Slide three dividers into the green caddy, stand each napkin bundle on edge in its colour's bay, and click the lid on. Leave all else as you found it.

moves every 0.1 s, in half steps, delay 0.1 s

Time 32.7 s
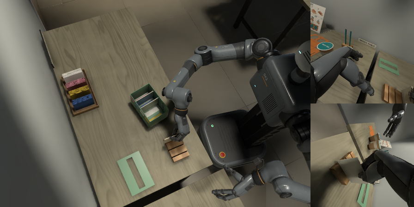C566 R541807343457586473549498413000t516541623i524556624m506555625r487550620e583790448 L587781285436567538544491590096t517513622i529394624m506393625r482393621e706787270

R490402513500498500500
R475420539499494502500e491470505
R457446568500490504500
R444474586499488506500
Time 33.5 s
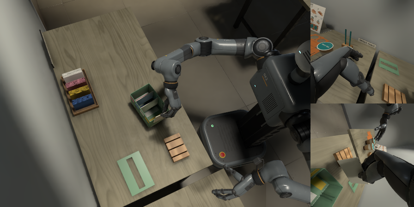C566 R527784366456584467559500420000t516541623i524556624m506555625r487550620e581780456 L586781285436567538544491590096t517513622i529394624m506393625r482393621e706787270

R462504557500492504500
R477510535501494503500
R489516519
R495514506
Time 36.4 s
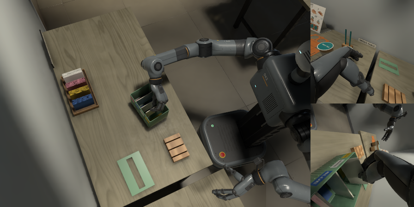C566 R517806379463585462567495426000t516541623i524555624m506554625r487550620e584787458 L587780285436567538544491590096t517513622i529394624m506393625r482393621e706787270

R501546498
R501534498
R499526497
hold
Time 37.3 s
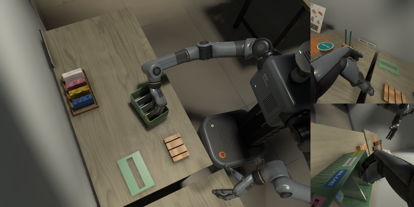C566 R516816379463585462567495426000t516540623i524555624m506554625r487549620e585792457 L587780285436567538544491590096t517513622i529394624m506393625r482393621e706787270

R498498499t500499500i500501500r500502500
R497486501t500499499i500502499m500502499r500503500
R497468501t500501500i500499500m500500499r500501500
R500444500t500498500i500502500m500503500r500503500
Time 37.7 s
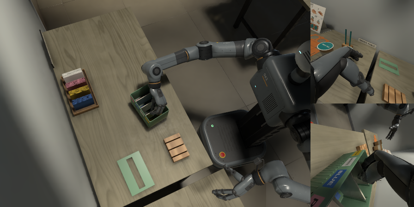C566 R516815379464585462567495426002t517538623i524557625m506556625r487551620e585791457 L587781285436567538543491590096t517513622i529394624m506393625r482393621e706787270

R502430501t500491500i501509500m500509500r499508500
R500426500t500485500i501515500m500514500r499513500
R500432500t500484500i501516500m500515500r498517501
R499448502i501509500
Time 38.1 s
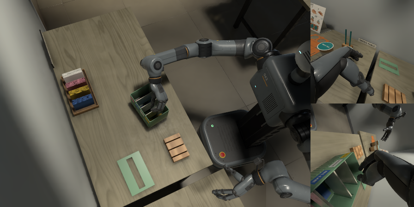C566 R516801379464585462567495426017t517531623i525565624m506564624r486558620e583785457 L587780285436567538543491590096t517513622i529394624m506393625r482393621e706787270

R499466502t500494500r499511501
R500482500
hold
hold
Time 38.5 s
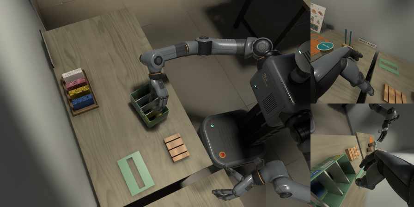C566 R516793379464585462567495426037t517520623i526574625m506574624r485573621e581781456 L587781285436567538544491590096t517513622i529394624m506393625r482393621e706787270

hold
hold
B502500495
B506500487
B510500476
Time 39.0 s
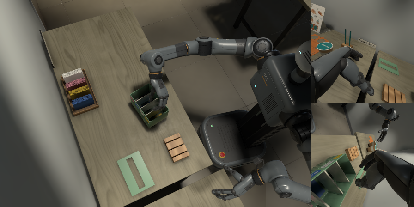C566 R516792380463585462566495425038t517520623i526574625m506574624r485574621e581781456 L586780286436567539544491589096t517513622i529394624m506393625r482393621e705787270

R496502505 B514500466
L496500503 B518499457
L496500503 B522499450
R499502502 L496500503 B525499444
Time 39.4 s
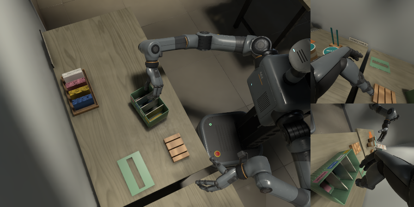C566 R509792398459585466558495418038t517520623i526574625m506574624r485574621e582781465 L568780296441567545554491584096t517513622i529394624m506393625r482393621e688787267

B527498438
L499500502 B530498431
R500500504 B532498427
B534498424
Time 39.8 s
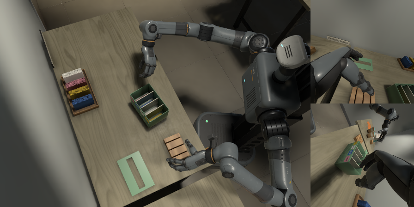C566 R501793430454585475541495409038t517520623i526574625m506574624r485574621e586781481 L539781319451567556569491572096t517513622i529394623m506393625r482393621e653787267

L499500502 B535497419
B536497417
B536497419
B535497421
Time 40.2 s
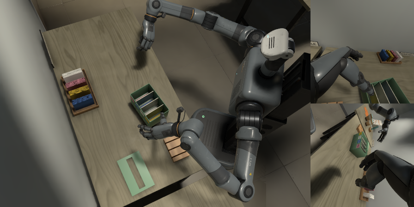C566 R500793472449585487517495402038t517520623i526574625m506574624r485574621e595781500 L510781354466567566584491553096t517513622i529394623m506393625r482393621e609786276

B534497422
B533497425
B532497430
B529498435
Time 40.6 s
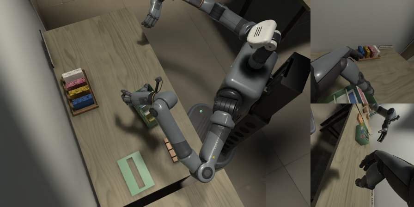C566 R509793511447585499494495400038t517520623i526574625m506574624r485574621e608781517 L491781395482567572594491532096t517513622i529394623m506393625r482393621e568786296

B527498441
B524498448
R501498498 L502498496 B520498455
B516499463
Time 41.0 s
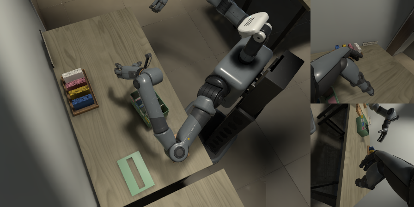C566 R521793538448585508477495403038t517520623i526574625m506574624r485574621e621781527 L483781427495567574598491515096t517513622i529394623m506393625r482393621e540786317

R500498496 B513499472
B509499480
L500500496 B505499489
R499498497 B502499497
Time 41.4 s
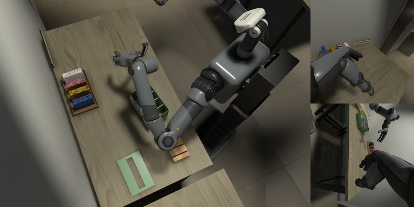C566 R528793549449585512469495405038t517520623i526574625m506574624r485574621e627781531 L481781441501567574599491507096t517513622i529394623m506393625r482393621e529786330

B501499506
B503499515
B505499525
R496502500 L498502499 B508499534
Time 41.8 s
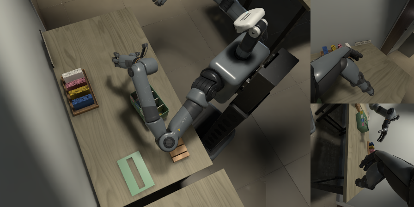C566 R524792547448585511472495404038t517520623i526574625m506574624r485574621e624781532 L480780438499567575599491510096t517513622i529394623m506393625r482393621e529787329

R496502498 B509500542
L499500497 B511500550
B513500558
R498500499 B514500565
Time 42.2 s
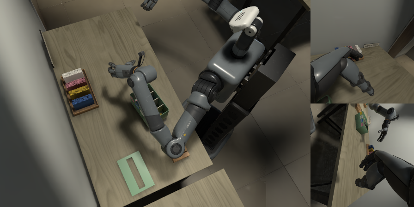C566 R504793537447585504484495401038t517520623i526574625m506574624r485574621e608781534 L475781423490567574597491522096t517513622i529394623m506393625r482393621e537787322

L498500499 B515500572
R499500497 L499500497 B517501577
B518501581
B518501585
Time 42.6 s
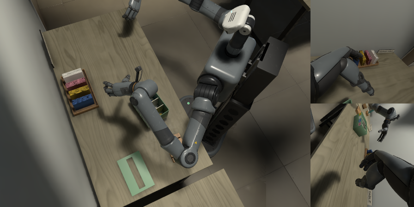C566 R476793515448585494504495400038t517520623i526574625m506574624r485574621e580781533 L470780397475567570591491541096t517513622i529394623m506393625r482393621e551787311

R498500499 L501500498 B519501587
B520501589
B520502591
B519502591
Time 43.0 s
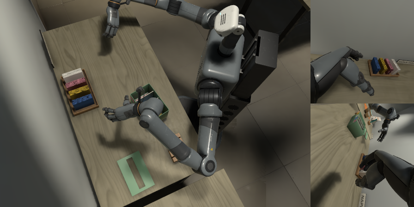C566 R449793481451585481528495404038t517520623i526574625m506574624r485574621e546781524 L472780366459567562578491561096t517513622i529394623m506393625r482393621e570787302

B519502589
R503498499 B519502586
B519502582
B518502578
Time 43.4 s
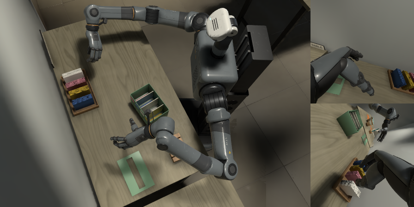C566 R431793441457585470551495414038t517520623i526574625m506574624r485574621e514781506 L482781335445567550560491579096t517513622i529394623m506393625r482393621e594787297

B517501573
B515501567
B514501561
R501498503 L501498503 B512501554
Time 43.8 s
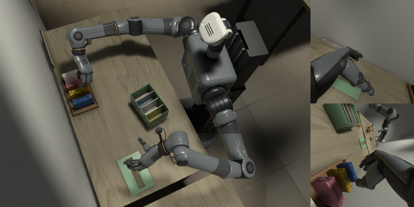C566 R424793405464585462567495426038t517520623i526574625m506574624r485574621e490781486 L495781312436567538543491590096t517513622i529394623m506393625r482393621e613787298

B511501546
R501500503 L499500502 B509501538
R501500503 L499500502 B507501530
B505501521
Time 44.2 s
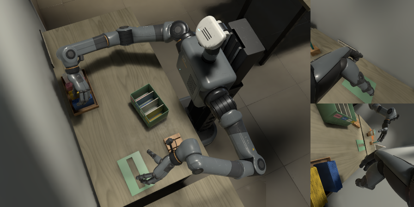C566 R423793382469585457577495436038t517520623i526574625m506574624r485574621e478781469 L506781299431567529531491595096t517513622i529394623m506393625r482393621e626787301

R500498504 L499498502 B503501512
hold
L498498504
hold
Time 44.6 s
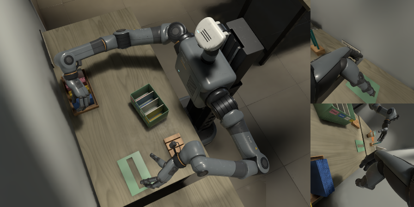C566 R423793377471585456579495438038t517520623i526574625m506574624r485574621e474781464 L509781296430567526527491596096t517513622i529394623m506393625r482393621e630787302

L500500500
hold
hold
hold
R497500505503504499500 B500500500
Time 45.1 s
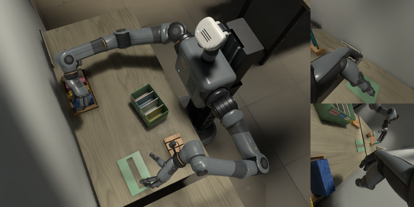C566 R423793377471585456578495438038t517520623i526574625m506574624r485574621e474781464 L509781296430567527528491596096t517513622i529394623m506393625r482393621e629787302

R492500512505510498500
R487498518511516496500
R484498524514522493500
R480502528516526494500
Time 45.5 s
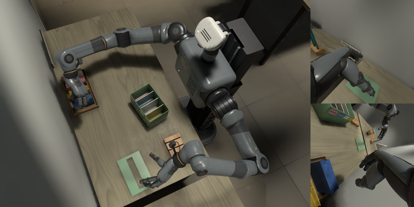C566 R422793379469587462574497433038t517520623i526574625m506574624r485574621e474780466 L509781297430567527528491596096t517513622i529394623m506393625r482393621e629787302

R479506530516526494500
R481514526514522493500
R483522521512518494500
R489522515508514497500
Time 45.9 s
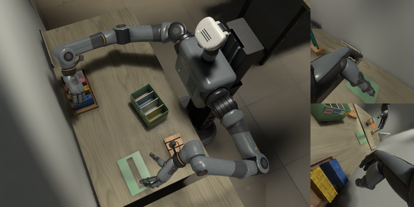C566 R418794386468592478560502420038t517520623i526574625m506574624r485574621e474777468 L509781297430567527528491596096t517513622i529394623m506393625r482393621e629787302

R493514510505510498500
R497508505
R498504504503502499500
hold
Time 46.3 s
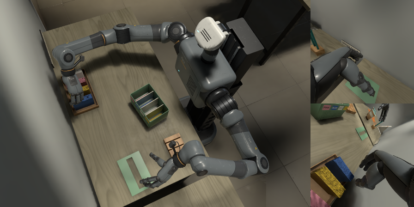C566 R416798388469594484554504416038t517520623i526574625m506574624r485574621e474777469 L509781297430567527528491596096t517513622i529394623m506393625r482393621e629787302

hold
hold
R507512503500502500500
R514524507
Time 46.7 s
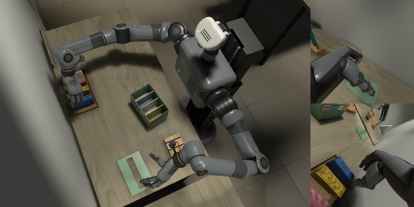C566 R416798389469594485554505416038t517520623i526574625m506574624r485574621e474777469 L509781296430567527528491596096t517513622i529394623m506393625r482393621e629787302

R519536511500504500500
R523544513500504500500
R519548511
R514544507500502500500
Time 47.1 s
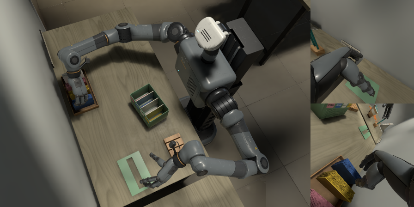C566 R420807391468594487551505414038t517520623i526574625m506574624r485574621e476782475 L509781297430567527528491596096t517513622i529394623m506393625r482393621e629787302

R508536502
R505526503
R502514501
hold
